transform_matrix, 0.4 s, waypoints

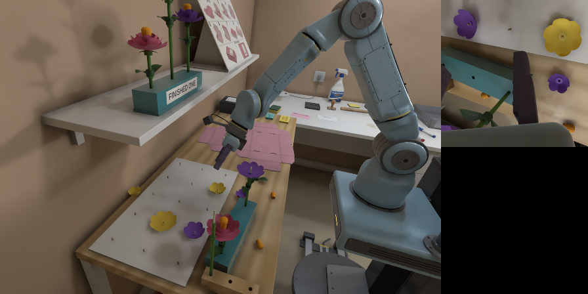R 569 177 146, 35 41 -84, 26 -91 -33, 66. Base. Camera 390 753 535, 25 -83 -50, -95 -32 6
matrix: 0.900 0.259 0.350 0.569 0.101 -0.907 0.409 0.177 0.423 -0.333 -0.842 0.146; gripper: 0.066
base: 0.000 0.000 0.000

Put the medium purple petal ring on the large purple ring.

matrix: 0.768 0.609 0.200 0.583 0.558 -0.788 0.260 0.276 0.316 -0.088 -0.945 0.105
